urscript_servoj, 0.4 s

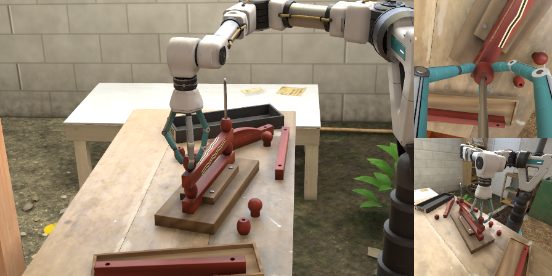R joints 96 36 -97 109 90 -84 -87, 571 -99 895, 0 0 -100, -94 35 0, 29, tips 0 -20 198, 18 12 199, -18 10 199. Torso joints 324. Base. Camera 494 1457 1612, 2 -92 -39, -100 0 -4
servoj([1.6700, 0.6348, -1.6861, 1.9027, 1.5687, -1.4740, -1.5182])
rq_move(213)
set_thumb([0.000, -0.020, 0.198])
set_index([0.018, 0.012, 0.199])
set_middle([-0.018, 0.010, 0.199])
set_torso([0.324])
set_base([0.000, 0.000, 0.0000])

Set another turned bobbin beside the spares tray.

servoj([1.7687, 0.6350, -1.6075, 1.8966, 1.6885, -1.5784, -1.5244])
rq_move(202)
set_thumb([0.000, 0.014, 0.184])
set_index([-0.026, -0.017, 0.174])
set_middle([0.026, -0.014, 0.174])
set_base([0.000, 0.000, -0.0002])
